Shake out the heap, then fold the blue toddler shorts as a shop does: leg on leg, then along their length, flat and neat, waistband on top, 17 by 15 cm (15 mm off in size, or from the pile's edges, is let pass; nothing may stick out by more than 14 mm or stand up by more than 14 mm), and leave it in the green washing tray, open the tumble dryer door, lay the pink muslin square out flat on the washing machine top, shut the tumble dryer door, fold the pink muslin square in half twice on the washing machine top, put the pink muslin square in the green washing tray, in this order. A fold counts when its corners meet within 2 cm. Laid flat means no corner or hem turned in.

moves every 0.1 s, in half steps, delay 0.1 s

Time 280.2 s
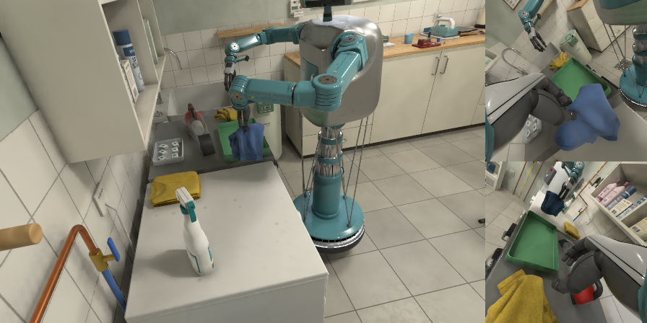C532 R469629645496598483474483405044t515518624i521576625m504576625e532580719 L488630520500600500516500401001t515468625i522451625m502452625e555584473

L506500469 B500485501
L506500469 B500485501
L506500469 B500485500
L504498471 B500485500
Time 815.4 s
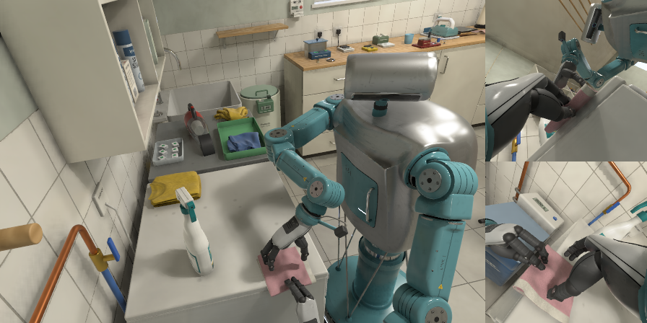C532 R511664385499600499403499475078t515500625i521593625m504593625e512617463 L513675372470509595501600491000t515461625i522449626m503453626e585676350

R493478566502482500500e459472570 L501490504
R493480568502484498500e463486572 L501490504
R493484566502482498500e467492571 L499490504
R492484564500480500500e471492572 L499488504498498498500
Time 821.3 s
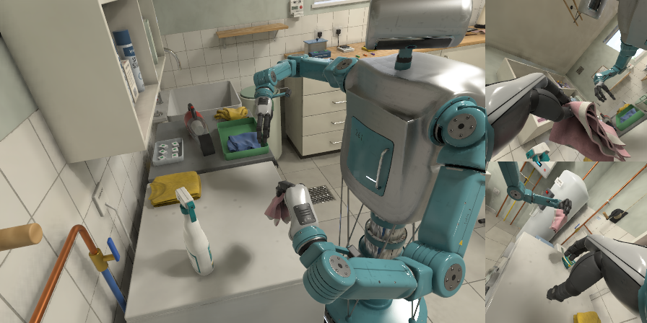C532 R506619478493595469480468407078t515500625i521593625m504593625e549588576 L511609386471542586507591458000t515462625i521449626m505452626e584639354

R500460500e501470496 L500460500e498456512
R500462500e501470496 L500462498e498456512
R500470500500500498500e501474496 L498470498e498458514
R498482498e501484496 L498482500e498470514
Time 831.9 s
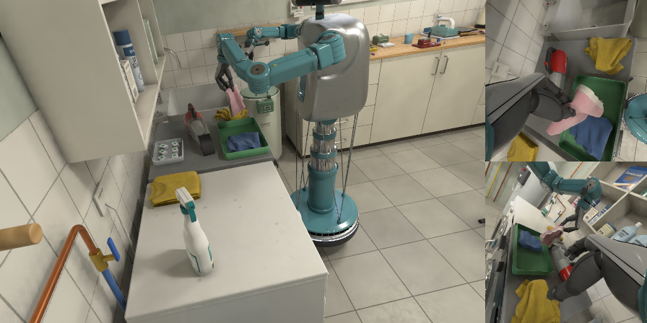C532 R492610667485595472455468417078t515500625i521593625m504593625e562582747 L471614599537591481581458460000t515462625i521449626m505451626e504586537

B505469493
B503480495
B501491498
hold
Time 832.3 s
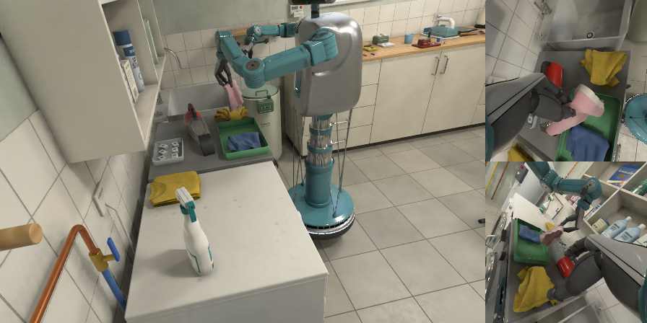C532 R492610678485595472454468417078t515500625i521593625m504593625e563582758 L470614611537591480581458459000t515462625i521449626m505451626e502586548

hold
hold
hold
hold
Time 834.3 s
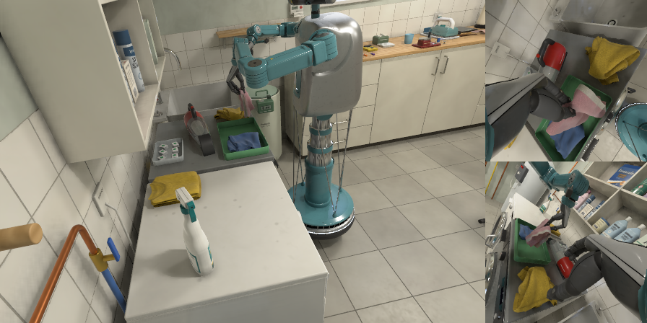C532 R492610678485595472454468417078t515500625i521593625m504593625e563582757 L486625609539592492592461491000t515462625i521449626m505451626e504583539

L532520496498480500500e501494496
L532520496498478502500e500488498
L530518498498480502500e500494498
L528518496498482500500
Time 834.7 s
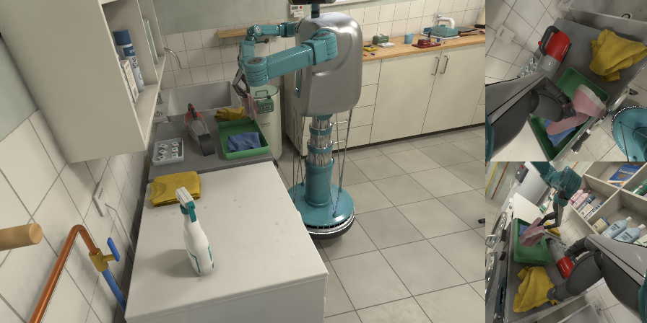C532 R492610678485595472454468417078t515500625i521593625m504593625e563582757 L492629608538592497592462506000t515462625i521449626m505451626e504581538

L524516497498484500500e499496504
L518514498498488500500e498488502
L512508500498492500500e498490500
L506504501500496500500e498492502
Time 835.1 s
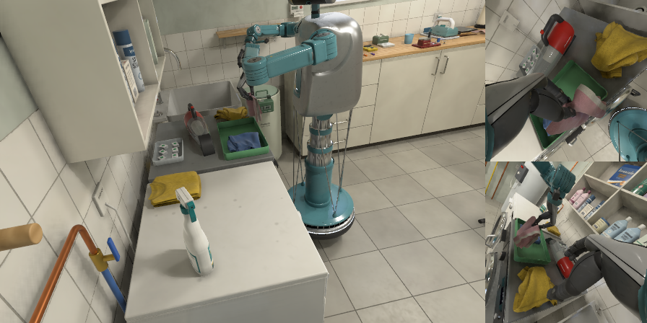C532 R492610678485595472454468417078t515500625i521593625m504593625e563581757 L496632608538592499591462515000t515462625i521449626m505451626e504580539

Le500498500
hold
hold
hold
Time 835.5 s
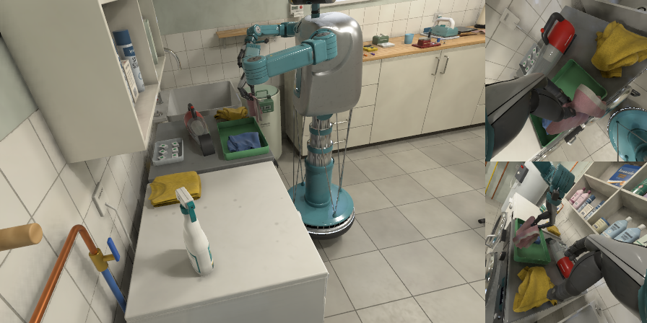C532 R492610678485595472454468417078t515500625i521593625m504593625e563581757 L497632608538592499591462515000t515462625i521449626m505451626e504580539

hold
hold
hold
hold
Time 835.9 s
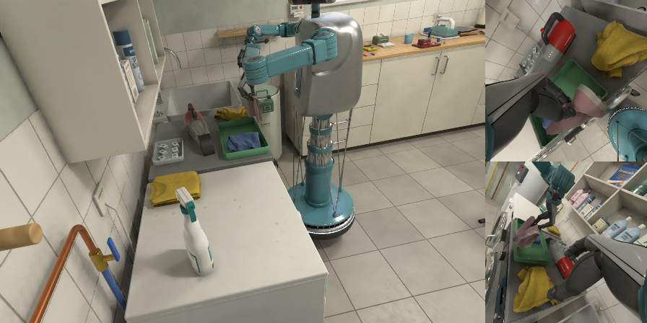C532 R492610678485595472454468417078t515500625i521593625m504593625e563581757 L497632608538592499591462515000t515462625i521449626m505451626e504580539

hold
hold
hold
L506500499
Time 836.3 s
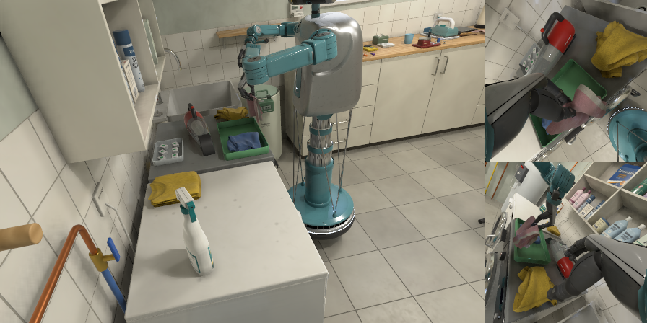C532 R492610678485595472454468417078t515500625i521593625m504593625e563581757 L497632608538592499591462515000t515462625i521449626m505451626e504580539

L512502500500500502500
L518506502
L523508503498500502500
L527512504499498504500
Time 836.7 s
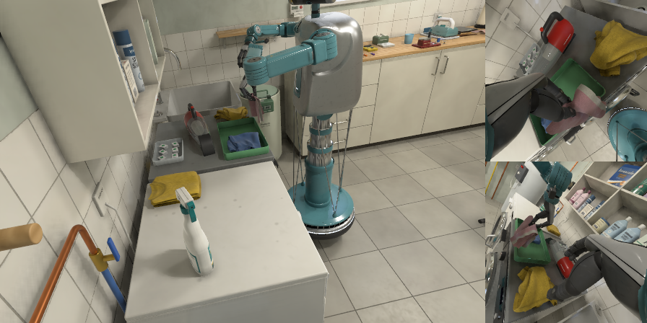C532 R492610678485595472454468417078t515500625i521593625m504593625e563581757 L500633608537593499592463515000t515462625i521449626m505451626e504581539

L529516506e495496509
L523524503500500502500e495486509
L512530500e499496504
L504536499500500498500
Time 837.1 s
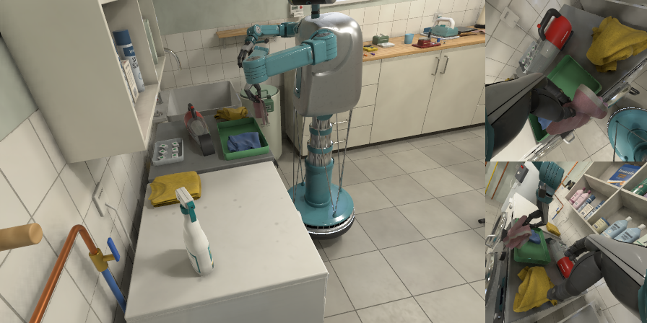C532 R492610678485595472454468417078t515500625i521593625m504593625e563582757 L504638609535594499592465516000t515462625i521449626m505451626e503580540

L500536500501500494500
L490532499503500492500
L479528497503500490500
L473522494501500490500
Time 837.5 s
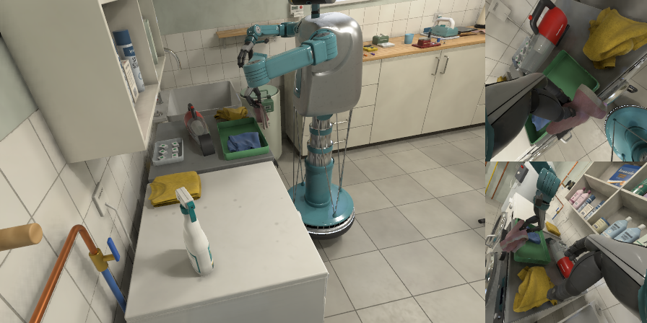C532 R492610678485595472454468417078t515500625i521593625m504593625e563582757 L503645609541591500590460516000t515462625i521449626m505451626e504584539

L469516494501500492500
L465514495503500492500
L465514495503500492500
L465514495503500492500
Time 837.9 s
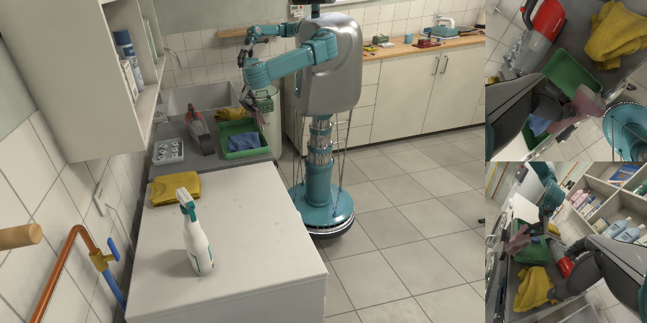C532 R492610678485595472454468417078t515500625i521593625m504593625e563582757 L496648607547588501587454515000t515462625i521449626m505451626e505585538

L465514495503500490500
L465516493500500488500
L465516493501500490500
L467514494503500490500
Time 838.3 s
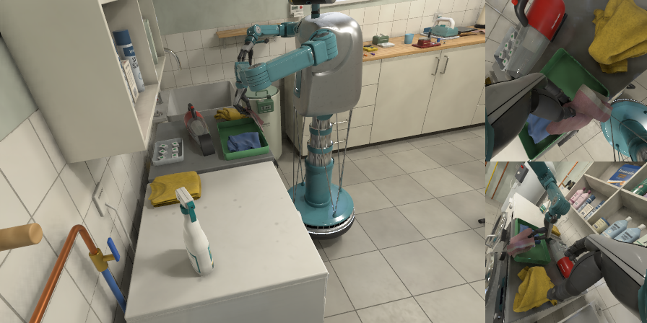C532 R492610678485595472454468417078t515500625i521593625m504593625e563582757 L489651606554584502583447514000t515462625i521449626m505451626e505587539

L467514494503500490500
L467516494503500490500
L467518496503500492500
L471518496501500492500
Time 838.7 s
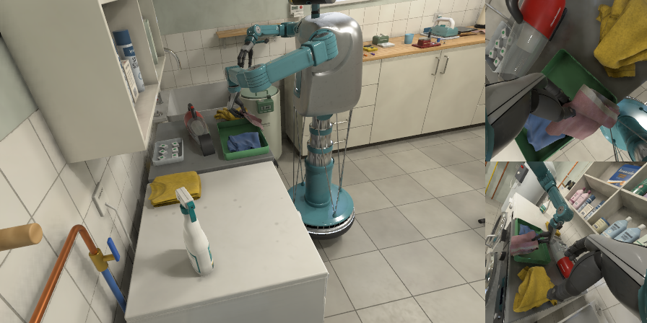C532 R492610678485595472454468417078t515500625i521593625m504593625e563582757 L482654605560580503579440513000t515462625i521449626m505451626e504589541

L475516495501500494500
L481512496501498496500
L488510498501498496500
L494506499500500498500
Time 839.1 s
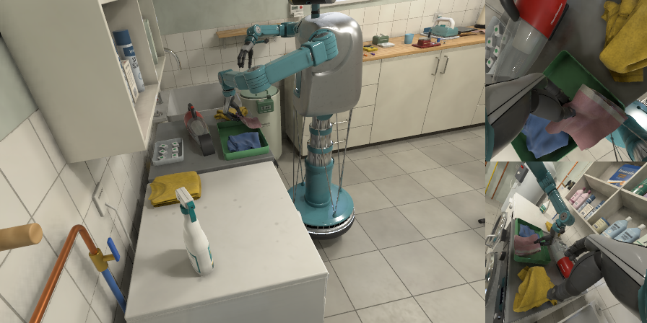C532 R492610678485595472454468417078t515500625i521593625m504593625e563582757 L478657604564577504576436513000t515462625i521449626m505451626e504590543

hold
hold
hold
hold
L496502499500500498500
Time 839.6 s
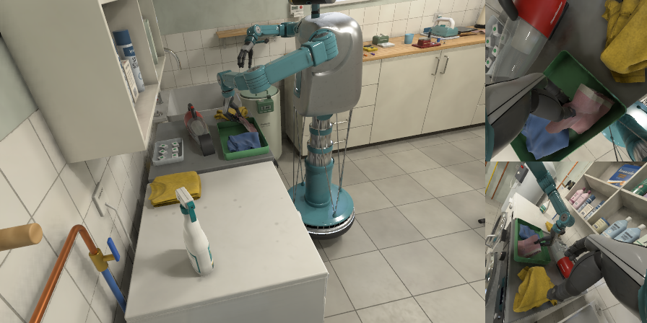C532 R492610678485595472454468417078t515500625i521593625m504593625e563582757 L478657604564577504576436513000t515462625i521449626m505451626e504590544

L492504499
L490510497501500496500
L485514496501500494500
L481516496501500494500
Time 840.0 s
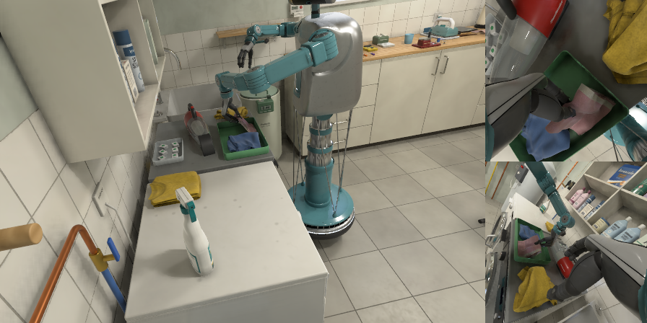C532 R492610678485595472454468417078t515500625i521593625m504593625e563582757 L476659604566575504574434513000t515462625i521449626m505451626e504591546

L479518497501500494500
L479522495501500492500
L481522494501500492500
L481522496501500494500
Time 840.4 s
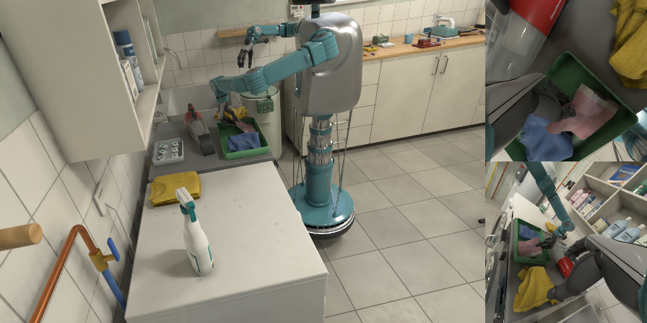C532 R492610678485595472454468417078t515500625i521593625m504593625e563582757 L472663603570571505570430512000t515462625i521449626m505451626e503594551

L483522496501500494500
L485522494501500494500
L487518496501500494500
L490514497
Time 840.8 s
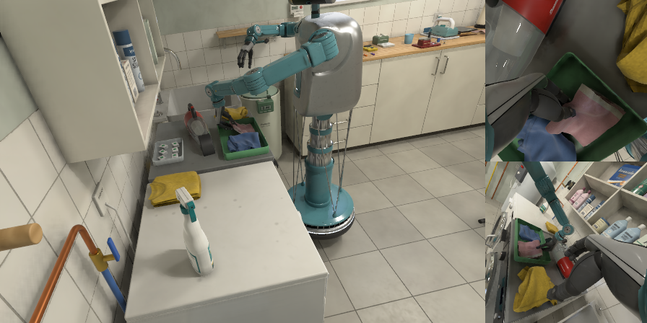C532 R492610678485595472454468417078t515500625i521593625m504593625e563582757 L469667602574567506566426512000t515462625i521449626m505451626e503596556

L494510499
L498506498500500500500
hold
L500500500
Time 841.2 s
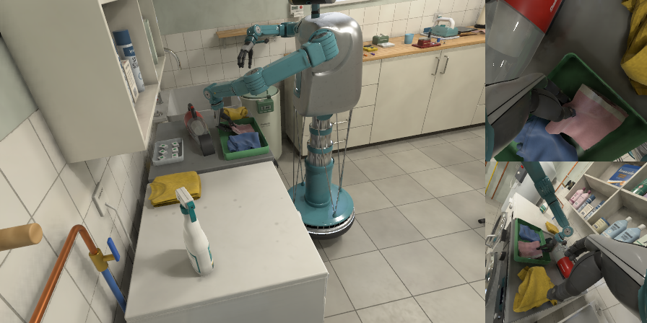C532 R492610678485595472454468417078t515500625i521593625m504593625e563582757 L468669602574567506566426512000t515462625i521449626m505451626e503597558

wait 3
L500498502501500504500
L501498504499500506500
L501498506497500508500
L501498506497500510500
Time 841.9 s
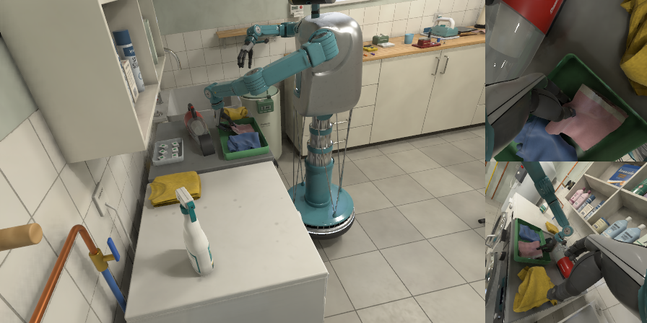C532 R492610678485595472454468417078t515500625i521593625m504593625e563582757 L468668602572569505568428512000t515462625i521449626m505451626e503596556

L501498506498500512500
L503498506500500512500
L503498506499500510500
L501498504499500508500
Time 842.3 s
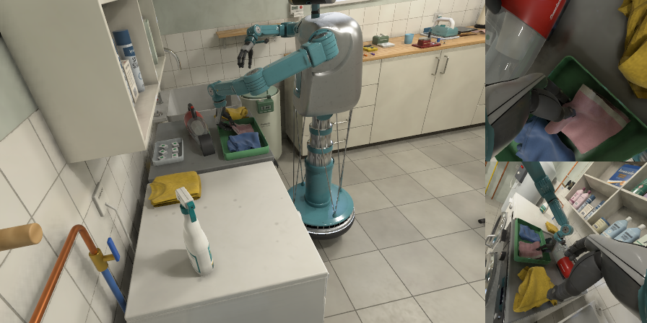C532 R492610678485595472454468417078t515500625i521593625m504593625e563582757 L468668603566575504574434513000t515462625i521449626m505451626e504596553

hold
L500498500500500502500
hold
L500500500
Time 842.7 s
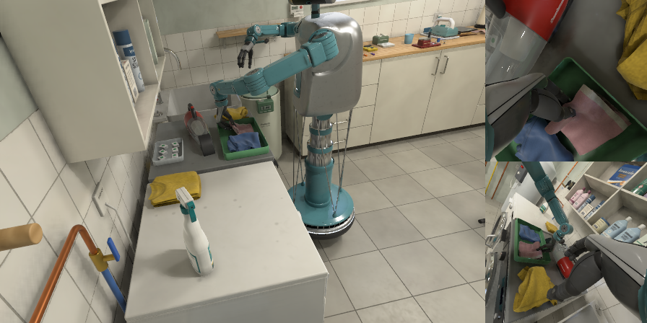C532 R492610678485595472454468417078t515500625i521593625m504593625e563582757 L468668604564577504576437513000t515462625i521449626m505451626e504595552

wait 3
L500498500t501488496i499508497m499501498
Lt500501498i500496499m499490499
L498496500t500509499i500489500m499484499
Lt500511499i500486499m500484500
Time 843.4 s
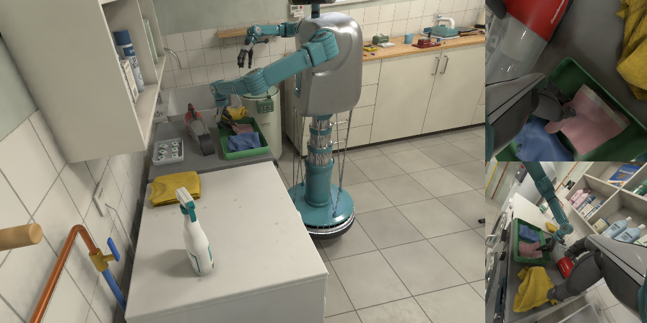C532 R492610678485595472454468417078t515500625i521593625m504593625e563582757 L468668604564577504576436513000t515462624i521447626m504447625e504595552

Lt500511500i500487499m500490500
Lt500505501i500494500m500497500
Li500499500
hold
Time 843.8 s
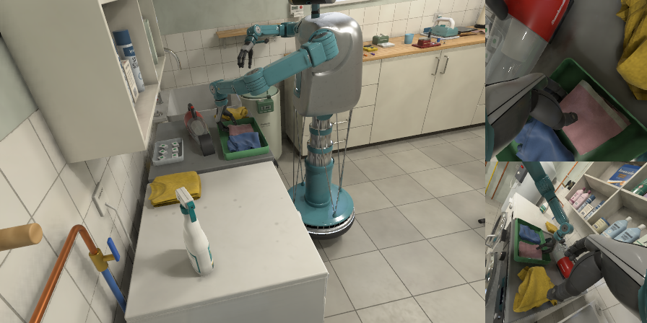C532 R492610678485595472454468417078t515500625i521593625m504593625e563582757 L468667604564577504576436513024t515473625i521434625m504434625e503595552

Lt500499500
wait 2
L496498499498500502500
L492498497
L488496498498500502500
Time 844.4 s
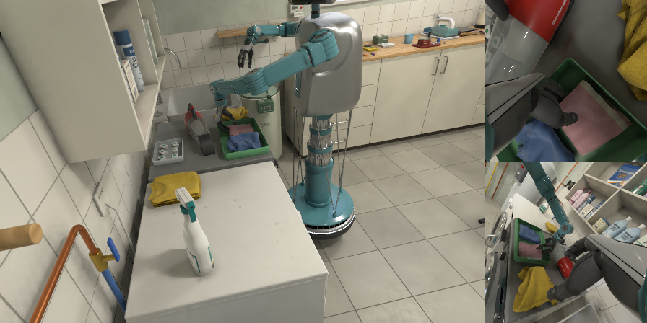C532 R492610678485595472454468417078t515500625i521593625m504593625e563582757 L467667604563578503577437513023t515472625i521435625m504434625e503595552

L486494498499500504500
L483488496
L483486496499500504500
L484484498499500508500
